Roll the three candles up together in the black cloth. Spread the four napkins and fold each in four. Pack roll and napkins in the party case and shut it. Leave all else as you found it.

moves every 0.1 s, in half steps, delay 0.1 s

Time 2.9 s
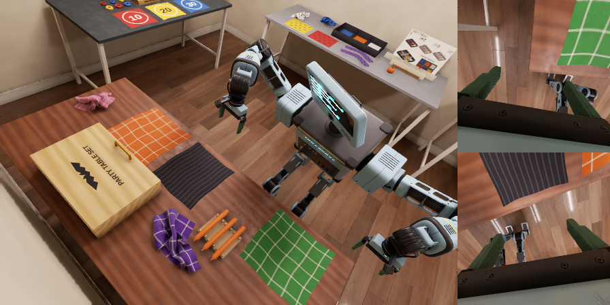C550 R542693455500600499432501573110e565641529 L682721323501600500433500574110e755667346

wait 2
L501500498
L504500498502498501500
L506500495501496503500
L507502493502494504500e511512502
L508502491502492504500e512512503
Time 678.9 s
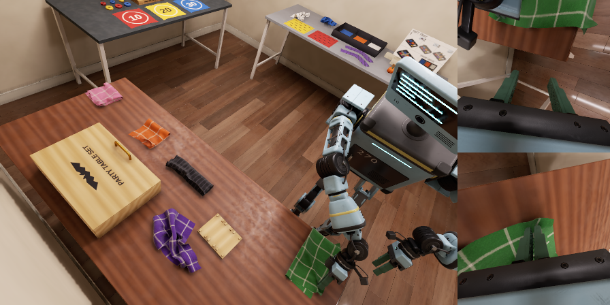C550 R641746302462581455447441439004e642675396 L693728317455585474556550566051e792682313

R492500480495500504500
R489500480494500505500
R489498478494498505500
R489498480
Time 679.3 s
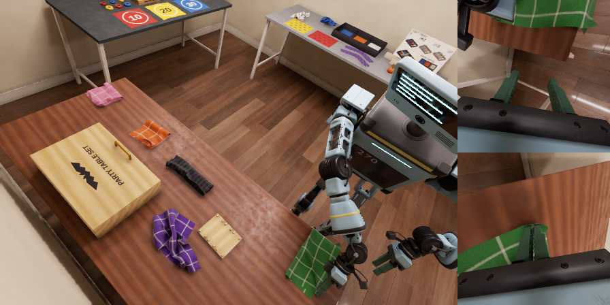C550 R640746298460578452449438441004e645677395 L693728317455585474556550566051e792682313

R493500488499500502500
hold
hold
hold
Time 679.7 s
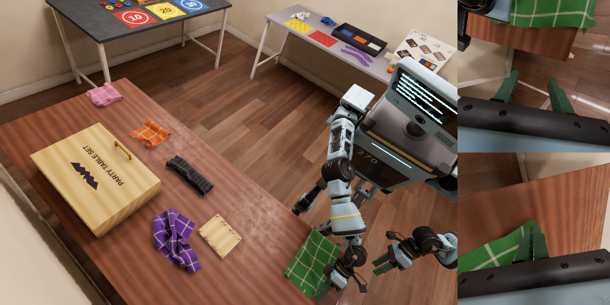C550 R638746295459577451450436441004e649678394 L693728318455585474556550566051e792682313

hold
R496496502
R493492503
R487486505
R481482507
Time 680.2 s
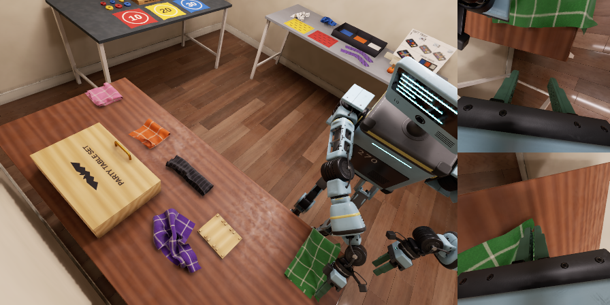C550 R637745296459577451450436441004e646677395 L693728318455585474556550566051e792682313

R479480510
R477480513
R478484521501500498500
R481490528504502498500
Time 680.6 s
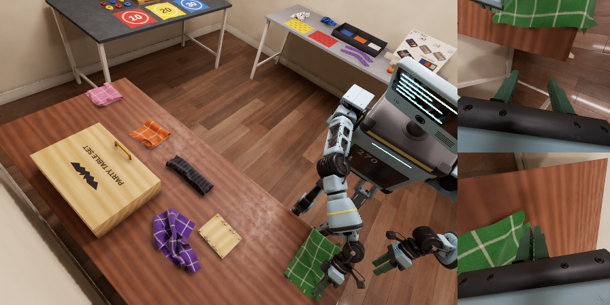C550 R632741298459577451450436441004e638673397 L693728317455585474556550566051e792682313

R483498532505502496500
R487504537506500495500
R486504539506500495500
R486504539506500495500
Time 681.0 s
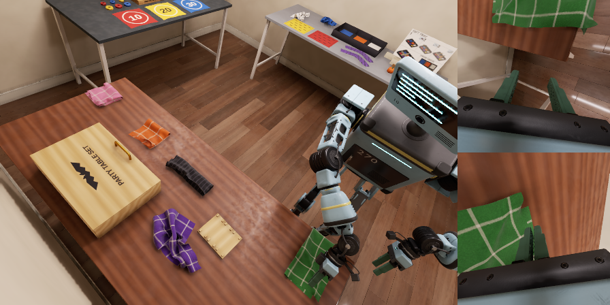C550 R629740305461580454448440439004e629670402 L693728317455585474556550566051e792682313

R487506540506500495500
R487506540506500495500
R488506535506500495500
R490504529505500496500
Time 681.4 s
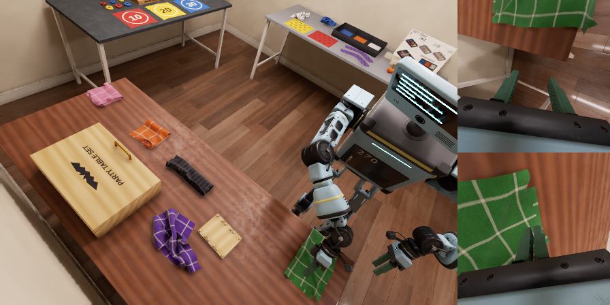C550 R626741313464583457446444437004e623669406 L693728317455585474556550566051e792682313

R495502521504500498500
R497502512
R498502506
hold
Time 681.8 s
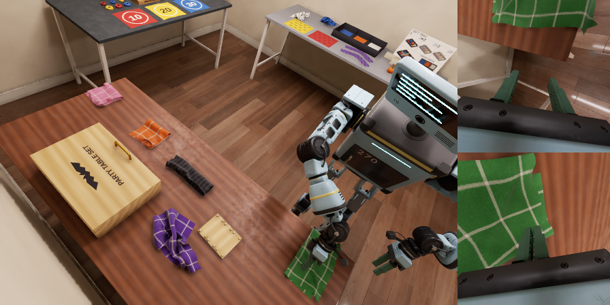C550 R625742318465584459445446436004e619668409 L693728317455585474556550566051e792682313

R500500500
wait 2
R500502500
R502504501
R502508504501500498500
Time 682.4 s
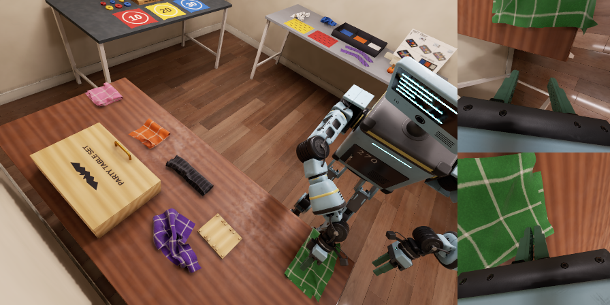C550 R625742318465584459445446436004e620668409 L693728318455585474556550566051e792682313

R502512504e503498499
R501512503
R501510503
R502512504
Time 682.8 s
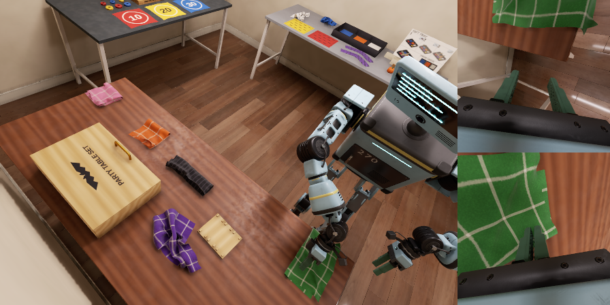C550 R625744319466585459445447435004e620668409 L693728317455585474556550566051e792682313

R501506503
hold
hold
hold
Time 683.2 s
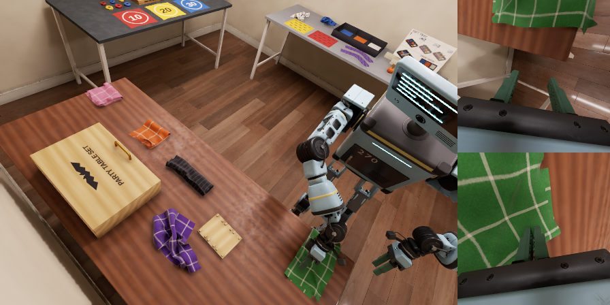C550 R625745319466585459445447436004e620669409 L693728318455585474556550566051e792682313

hold
R500502500
hold
R500502500
R500502500
hold
R500502500
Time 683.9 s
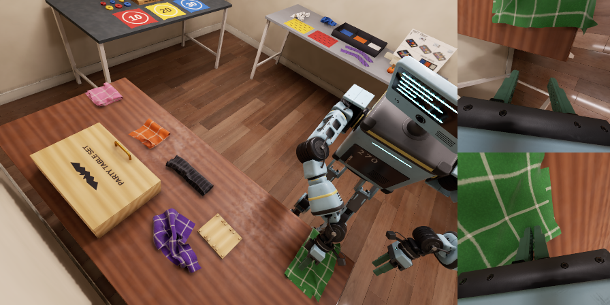C550 R625746319466585459445447436004e620669409 L693728318455585474556550566051e792682313

R500502500
R500502500
R500502500
R500502500
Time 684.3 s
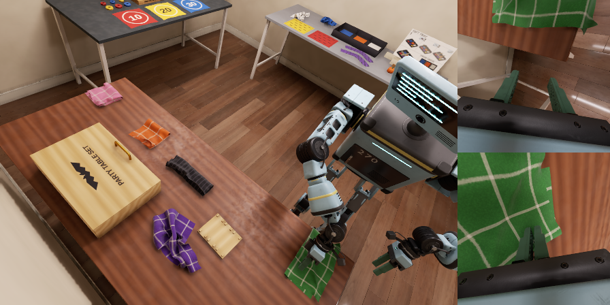C550 R625746319466585459445447436004e620669409 L693728318455585474556550566051e792682313

R500502500
R500502500
hold
R500502500
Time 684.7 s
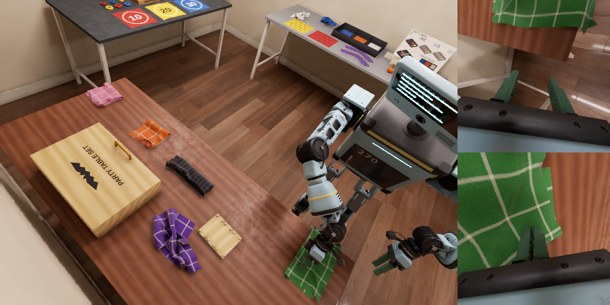C550 R625747319466585459445447436004e620670409 L693728318455585474556550566051e792682313

hold
R500502500
hold
R500502500
hold
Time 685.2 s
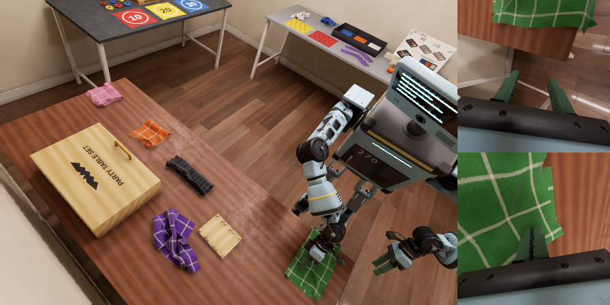C550 R625747319466585459445447436004e620670409 L693728318455585474556550566051e792682313

R500502500
hold
R500502500
R498502499
hold
R500500500
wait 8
R497500501
R495500504
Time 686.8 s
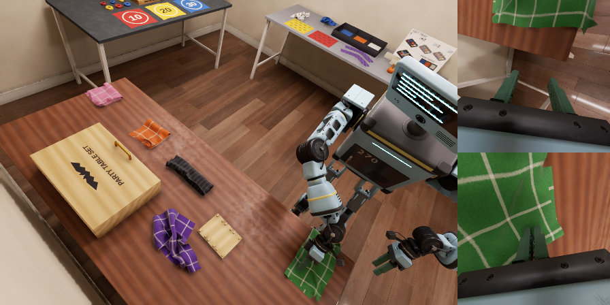C550 R625747319466585459445447436004e620670409 L693728318455585474556550566051e792682313

R494500505
R492500504
R492500504502498501500
R494500505
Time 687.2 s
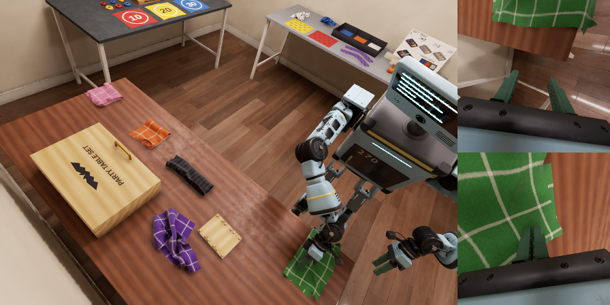C550 R623747320466585460445447435004e619670410 L693728318455585474556550566051e792682313

R494500505
R494500505
R494500505
R492500504
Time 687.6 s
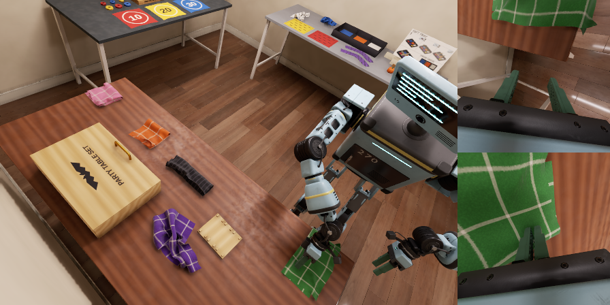C550 R622747321466585460446447435004e618670411 L693728318455585474556550566051e792682313

R493500503
R495500504
hold
R499500502
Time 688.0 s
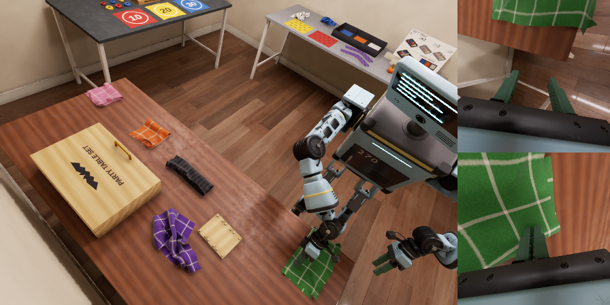C550 R621747322466585460446447435004e617670412 L693728317455585474556550566051e792682313

hold
hold
R501494503500500500540 L499502504499500502500
R502486504500500500540 L500506510495500504500
R504476508500502500540 L502510518491500506500
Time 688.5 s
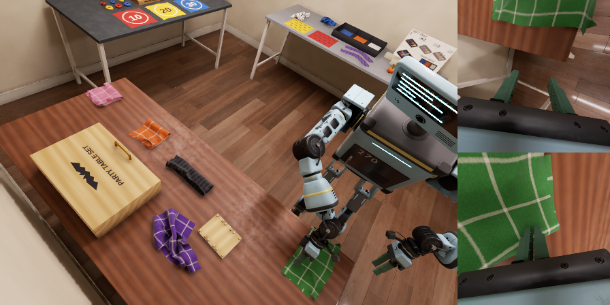C550 R621746322466585460446447435012e617669412 L693729318454585473556551566051e792682313

R508470513498502499533 L501514523489500509500
R513466521 L501516527487500513500
R518468527497498501500 L499518530487500513500
R522474535494498501500e478472521 L497516529488500514500
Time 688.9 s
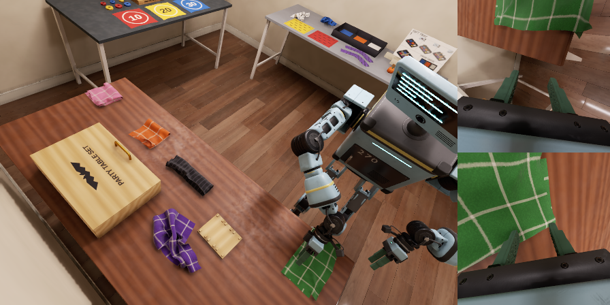C550 R623740326466585459445447436052e614665414 L693732323448578466552561560051e793686315

R529480539492498502500 L495514525489500512500
R530486542492498502500 L495512525489502509500
R531486543492498502500 L493512524489502509500
R532488546492496502500 L492514526490502510500
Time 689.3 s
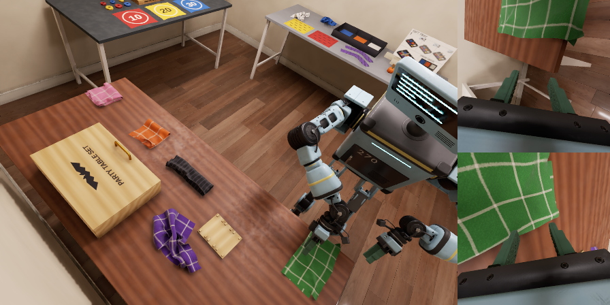C550 R629735334465581453447442438052e609661419 L692734329441571460547570555051e793692316

R533488544492496502500 L493514524490500510500
R533490544493498503500e489492517 L495514525489500509500
R533490544492498504500e491492513 L495512525489502509500
R531492543489496505500e491500513 L493512524490502510500
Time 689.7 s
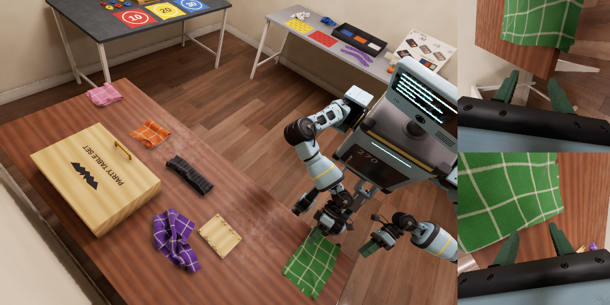C550 R636732344465577447450437441052e606660424 L690737335436562455541577549051e792699319

R531498543488496504500e492508512 L495516525490500510500
R532502541487496505500 L494514523489500509500
R532506539486496510500 L494514523489500509500
R532512539482496512500 L495516521490500508500
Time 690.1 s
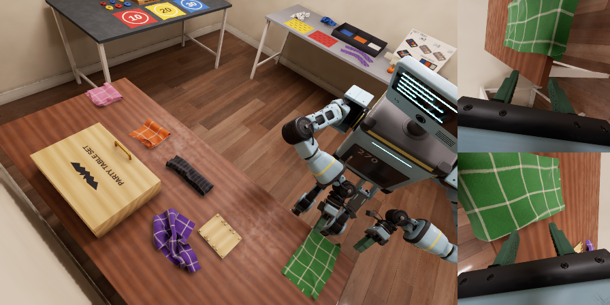C550 R644732355463569438455428447052e604662426 L689741340431553450535584541051e790707324

R532516539479496513500 L497516522490500508500
R532518539478494514500e517540482 L497516522490500510500
R533516537480494515500 L496516524490500510500
R533516537481496514500 L497516522490500508500
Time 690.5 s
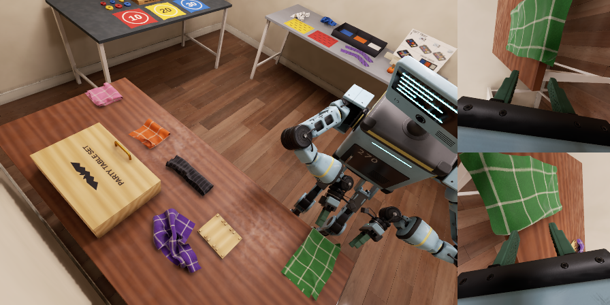C550 R650735362459556428464417457052e606669424 L688744345428545447529589536051e789711327

R530518537479496513500e520564492 L495516521490500508500
R530520535478496514500e519576501 L495516521489500509500
R529524532479496517500e523582506 L494518523488500511500
R525528524479496517500e525580510 L492520519485500512500
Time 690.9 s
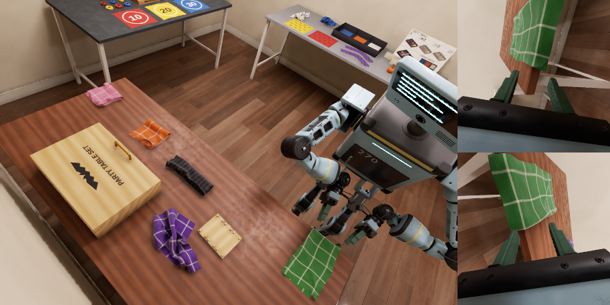C550 R657740371456537418475407471052e611686423 L687748350425534443522594527051e787718332

R522534517480496515500e527578514 L489522519484500513500e482524519
R518542510480498515500e530576516 L488524518483500515500
R515544503479500517500e531572519 L487524515483500515500
R513542502482498516500e529566522 L487522515483500515500
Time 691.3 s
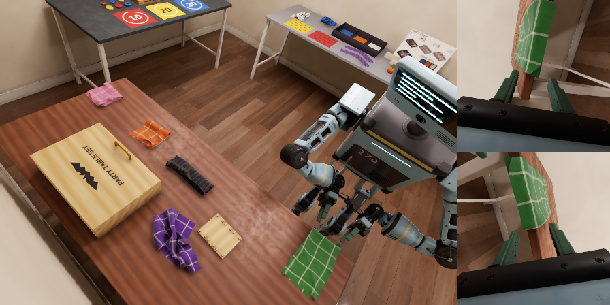C550 R660747373454521414486402484052e616699425 L685752354423521440513598516051e784723336

R512536501485498514500e525552524 L489516512484500513500
R507526500490500508500e517538521 L493512510489500509500
R504516501494500505500e510526517 L496510507494500505500
R502508501
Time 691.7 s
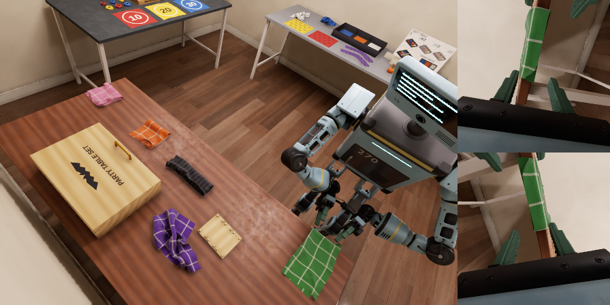C550 R663755373452508412495400494052e622712430 L683756356421507439505600506051e780728341

hold
hold
R498500499500500500512 L499500497500500500512
R498500496e496504509 L498500496
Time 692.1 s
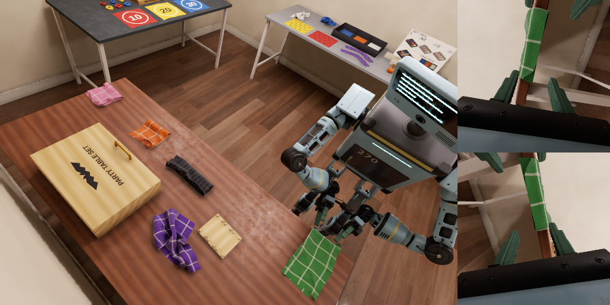C550 R663755373453507412495400494052e622712431 L683756356421507439504600506052e780728341

R496500495501500498500e494506515 L495498494
R495500494e493502514 L493498493501500498500
R493498493501500498500e493500510 L494498491
R493500493501500498500e492500509 L494498491501500498500
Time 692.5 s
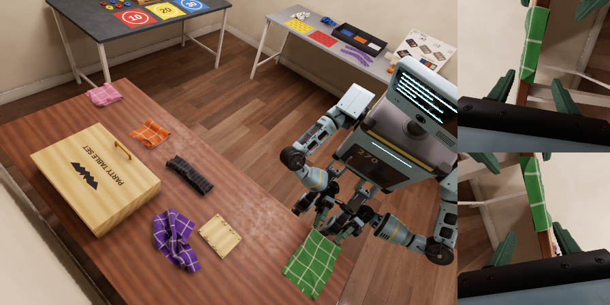C550 R661755372452508412495400494064e621713433 L681755355421508439505600506063e780727340

R494500491e493500507 L494498491503502499500
R494498491501500498500e493498507 L494498491503502499500
R493498493e493498507 L494498491502500497500
R493500493503500499500e493498507 L493498493
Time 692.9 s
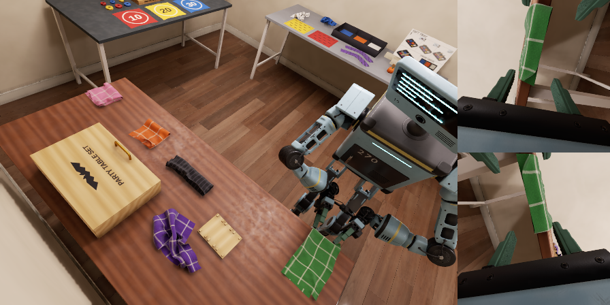C550 R660754370453509412493400493064e620713435 L680755353421509440506600507063e780726339

R493500493503500499500e493498507 L492498490501500498500
R494498491501500498500e494498508 L492498490
R494498491501500498500e494498508 L494498491501500498500
R491500492501500498500e493498507 L494500491
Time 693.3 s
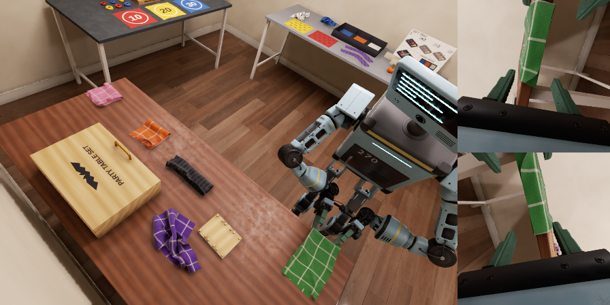C550 R658754368453511413493401491064e618712436 L678754351421511439507599508063e779725338

R493500493e493498507 L494500491503500499500
R491498492501500498500e493498507 L493500493503500499500
R494500491504500498500e493498507 L493498493502500497500
R494500491e494498508 L494498491502500497500
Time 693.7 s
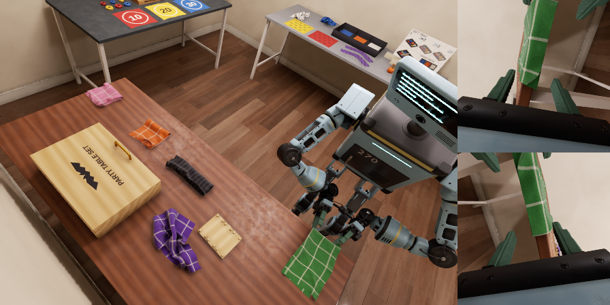C550 R657754367453513413491401490064e617712438 L677755349421513440508599510063e778725337

R493498493501500498500e494498508 L492498490
R491500492502500497500e493498507 L492500490503500499500
R494500491e494498505 L493500493504500498500
R494498491502500497500e495496504 L494498491502500497500
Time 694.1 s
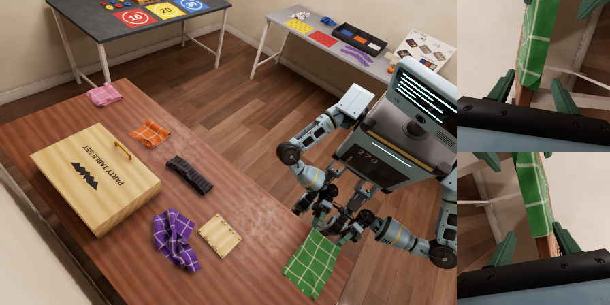C550 R655754364453515413490401488064e616712439 L675754347422515440510599512063e778724335

R493500493504500498500 L494500491502500497500
R491500492504500498500 L493500493504500498500
R492500490504500498500 L493500493505500496500
R492500490504500498500 L493500493
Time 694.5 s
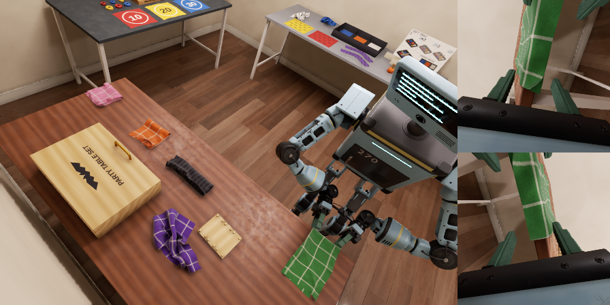C550 R653754363454519413488402486064e615711439 L674754345422519440512598515063e777723334

R491500492502500497500 L494500491502500497500
R493500493503500495500 L493500493504500498500
R493500493505500496500 L491500492505500496500
R494500491504500498500 L493500493505500496500
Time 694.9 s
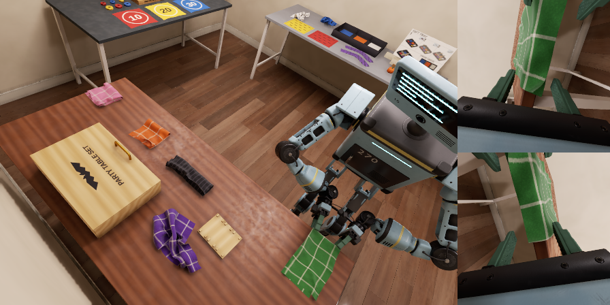C550 R652754361454522414485403483064e614710440 L673754344422521441514598517063e777722334

R494500491504500498500 L494500491505500496500
R493500493505500496500 L494500491
R491500492505500496500 L493498493502500497500
R493500493506500495500 L493498493506500495500
